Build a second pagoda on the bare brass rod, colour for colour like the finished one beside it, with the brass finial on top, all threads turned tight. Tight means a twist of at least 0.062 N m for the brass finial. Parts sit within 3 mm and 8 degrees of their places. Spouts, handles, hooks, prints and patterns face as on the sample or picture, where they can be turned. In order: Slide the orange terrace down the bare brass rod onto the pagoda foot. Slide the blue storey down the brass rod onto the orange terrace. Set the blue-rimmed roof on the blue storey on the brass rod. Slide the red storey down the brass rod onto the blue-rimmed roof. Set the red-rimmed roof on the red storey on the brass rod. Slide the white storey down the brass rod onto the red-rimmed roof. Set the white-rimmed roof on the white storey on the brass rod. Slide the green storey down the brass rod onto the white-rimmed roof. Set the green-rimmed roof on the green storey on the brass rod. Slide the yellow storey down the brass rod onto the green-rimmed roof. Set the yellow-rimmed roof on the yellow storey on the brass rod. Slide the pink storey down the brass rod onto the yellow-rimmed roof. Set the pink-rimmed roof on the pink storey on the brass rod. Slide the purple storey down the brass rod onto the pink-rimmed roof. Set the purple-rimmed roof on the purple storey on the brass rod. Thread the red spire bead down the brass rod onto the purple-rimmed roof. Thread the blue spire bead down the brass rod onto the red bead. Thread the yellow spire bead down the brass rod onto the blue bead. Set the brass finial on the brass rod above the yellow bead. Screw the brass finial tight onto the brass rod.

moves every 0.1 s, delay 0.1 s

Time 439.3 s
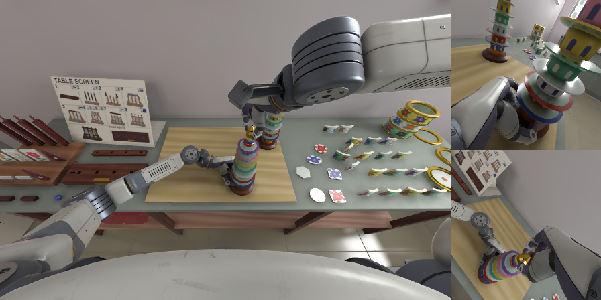C552 R512569320500600499473501596009t515530624i516564625m506545563r490542556l478542551e602511291 L510640323559554441429501430041t515491617i515415618m507457574r490460566l479461559e399609285 E500552

R501501500501523499500
Lt497500500i497499500
Li497498499
hold
hold
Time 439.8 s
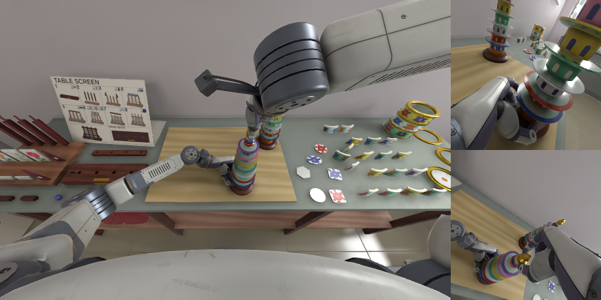C552 R512569320500600501509499600009t514530624i516564625m506545563r490542556l478542551e592504294 L510640322559554441429501430040t515491617i515415618m507457574r490460566l479461559e400610284 E500552

R501501500499520500500e479488503 Lt497500500
R502501500499536500500
R500501500500531499500t504508498r500501500 Lt497500500
R501501500500514499500
R502501500
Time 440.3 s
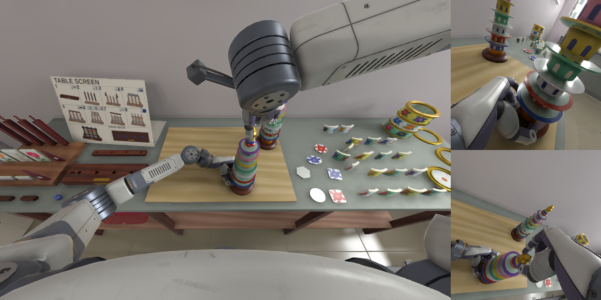C552 R512569320500600500541500591009t514530624i516563625m506545563r490542556l478542550e583499296 L511640322559554440428501430040t515491617i515414617m507457574r490460566l479461559e400610285 E500552

Li498499500
R501501500
hold
R501501500500511500500
R501501500500531500500e471490504
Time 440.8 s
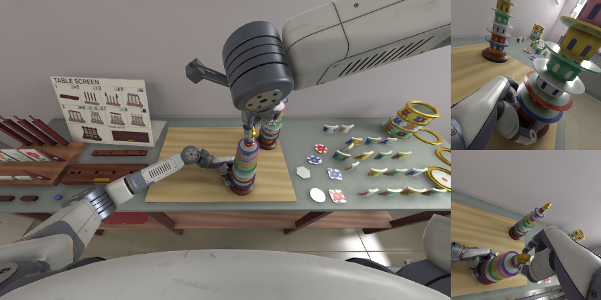C552 R512569320500600500543500590009t516530624i516563625m506545563r490543556l478542550e582499296 L510641322559554440429501430041t515491617i515415617m507457574r490460566l479461559e400610284 E500552

R500501500500537499500
R499500500500524499500
Lt496501500i497498501
hold
hold
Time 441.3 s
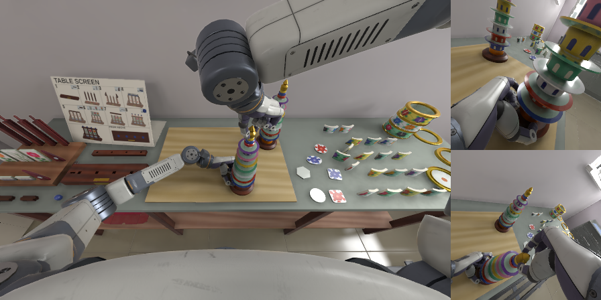C552 R512570320500600501574499567009t514530624i516564625m506545563r490543556l478542550e572496297 L510641322559554440429501430041t515491617i515415618m507457574r490460566l479461559e400610284 E500552

hold
R500501501499500500500t502506499i501492498
Rt500502499i500497499
R500500501500492500500t500499500i500501500 Lt497500500i498497500
R500500501500482500500t500497500i500503500
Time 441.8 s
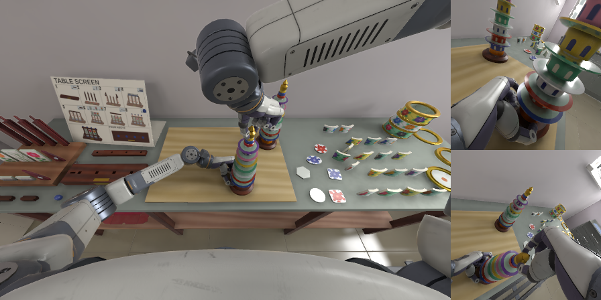C552 R512570320500600500574500568010t515529624i516564625m506545563r490543556l478542550e572496297 L510641323559554441429501430041t515492617i515415618m507457574r490460566l479461559e399610284 E500552

R500500501500468501500t500497500i500503500
R500501501500458501500t500497500e540513493
R500501502500452501500
R500501501500451500500i500501500m500499504r500499502l500499501
R500501501500451500500m500499506r500499504l501498505e551530488
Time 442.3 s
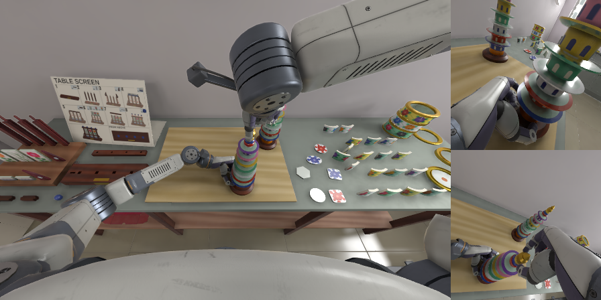C552 R512570320500600500536500593015t514526624i516567625m506545563r490543556l478542550e586501295 L510641323559554441429501430040t515491617i515415618m507457574r490460566l479461559e399610285 E500552

R500500501500451501500i500502500m500500506l500498504
R500500501499451501500t500499500m500500506r500498506l501499506e544534485 Lt497501500
R500500501500452501500t500504500i499496500m500500506r500498507l501499505
R500500502500460501500i499496500r500499505
R500501502500471501500i500496500l500500502 Li498498499
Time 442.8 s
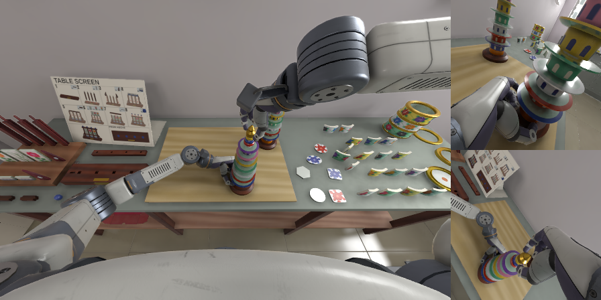C552 R512569320500600500448500585015t515526624i515569625m506544572r490540564l479539558e608516289 L510640323559554441429501430041t515491617i515415618m507457574r490460566l479461559e399609285 E500552

R499501501500484500500t500503500i500496500
Rt500500501i500498500 Lt496501499
R500500501500507500500t501502500i501496499l500500499e497492499 Li498498500
R500501501499518500500t501506498i501493498m500500497r500500497l500500497
R500501501499531500500t501504499i501496499
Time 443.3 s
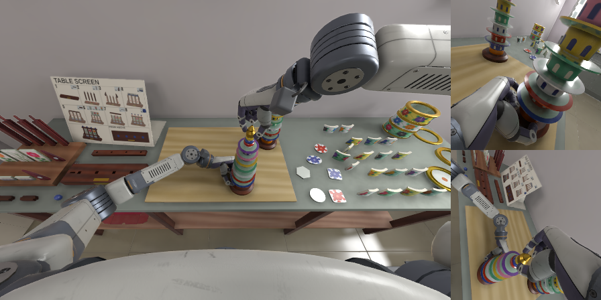C552 R512569320500600500429500570011t515529625i515565625m506544574r490540566l479539559e612521288 L510641322559554440429501430041t515492616i515415617m507457574r490460566l479461559e399609285 E500552

R500501501500540499500t500504499i500495499m500500497r500500497l501500497 Li498498501
R501500501500545499500t501504499i500494499m500500497r500500497e466467510
R501500501500545499500t502505499m500500497l501501498
R501500501500538500500m500500497r500501498l500501498 Lt497501500
R502501501500529500500i500495499m500500497r500501498
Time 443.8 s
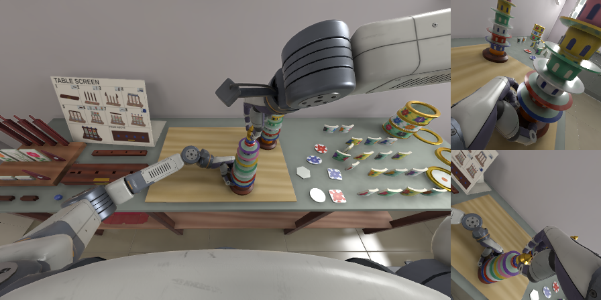C552 R512570320500600500477500597009t514530624i515564625m507544570r490540562l479539556e599508292 L510640322559554441429501430041t515491616i515414618m507457574r490460566l479461559e400610285 E500552

R502501501500516500500 Lt497502501
Rt501505499i501494498r499501498l500500499 Li498499500
Rt500506499i501493498m500500498l500501499 Li498499500
Rt500507498i501492497m500501498r500501498l500501498 Lt496502500i498499500
Rt500508498i501491498m500501498r500501498
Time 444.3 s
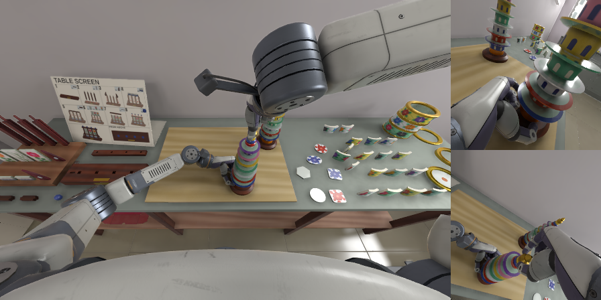C552 R512569320500600500511500599008t516531624i516563625m507544565r490542558l478541553e592504294 L510640322559554440429501430040t516491617i515414618m507457574r490460566l479461559e400609285 E500552

Rt500510497i501490497m500501498 Lt496503500
Rt500505499i501495499m500500499 Li498499500
R501501500500501500500t500499500i500500499m500499501r500499501l500500501
Rt500497500i500502500 Lt495503500
R501501501499499500500t500496500i500504500r500500501
R501497501t499490500i500510500m500500503r500500502l500500502 L498503500
R501491501t499478500i500524499m500500506r500499504l501499504 L498500500
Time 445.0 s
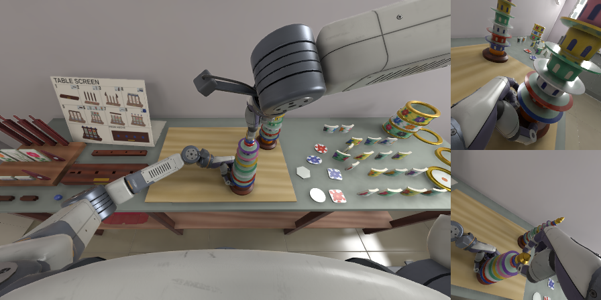C552 R512570320500600501512499599012t517528624i516566625m507544565r490541558l478541553e591503294 L510640323559554440429501430041t515492617i515415618m507457574r490460566l479461559e400609285 E500552

R502481500t499479500i499521500m500500506r500499504l500499503 L497497501
R505469500m499500506r500499504l501498503e509489484 L496494504t497502499i498499499
R517467500i499503500r500500504l501499503 L491493508i500500499
R536474500r500500502 L486493514t502499500i501501500
R549486499m500500501r500500502l500500502 L481495519t503498500e494492504
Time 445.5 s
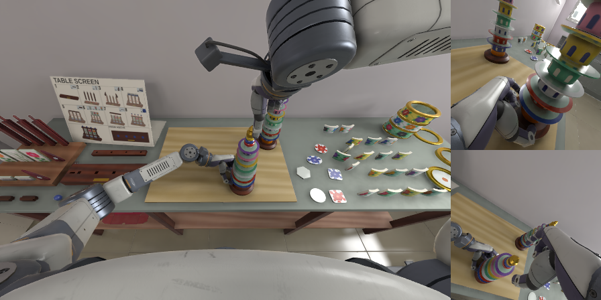C552 R515559320500600500511500599046t515505624i515589625m506544573r490540564l479539558e596501288 L509639324559555440429500430043t511493616i513414617m507457574r490460566l479461559e399608285 E500552

R551490500 L480494522t503498500
R541493500 L479489519t502503506i501496508
R527495500 L478481513499500499500t500506508
R514497499 L479469506499500498500t500504506i501496505
L481459501498500498500t502502502
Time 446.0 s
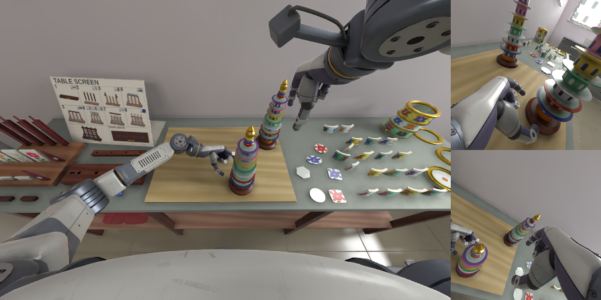C552 R535554320499600500511500599047t515504624i515589625m506544574r490540566l478539560e614510276 L498634332559554440429500430047t515496622i515410625m507457574r490460566l479461559e394604286 E500552

L483455497498500498500t503501501
L486457495498500498500t502502500e482481500
L489465495t499501500
L492476497499500499500
L496487499
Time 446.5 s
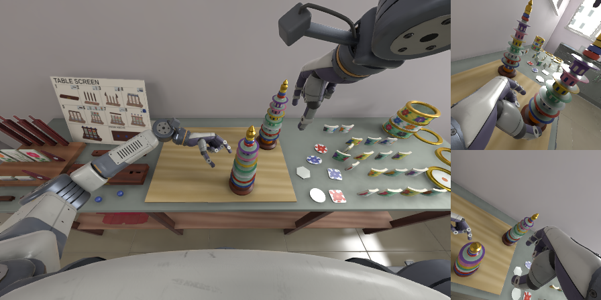C552 R537553320500600500511500599047t515504624i515589625m506544574r490540566l479539560e616511275 L491614331561551439429500429051t517498625i515409626m507457574r490460566l479461559e386596286 E500552

L499495500t499500500
hold
hold
hold
hold
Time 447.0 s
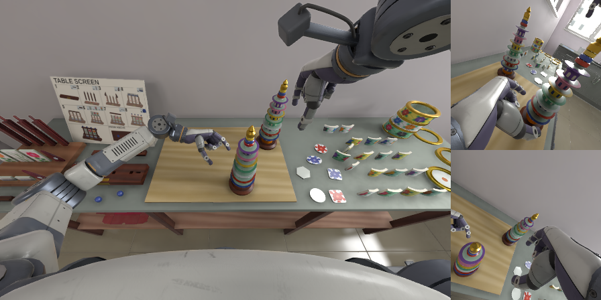C552 R537553320500600500511500599047t515504624i515589625m506544574r490540566l479539560e616511275 L490610331561550439429500429051t515498625i515409626m507457574r490460566l479461559e385595286 E500552

hold
hold
hold
hold
hold
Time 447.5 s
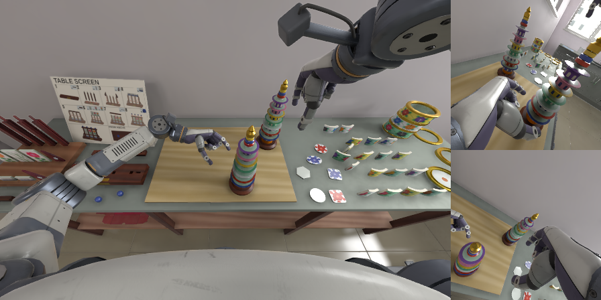C552 R537553320500600500511500599047t515504624i515589625m506544574r490540566l479539560e616511275 L490610331561550439429500429051t515498625i515409626m507457574r490460566l479461559e385595286 E500552

done
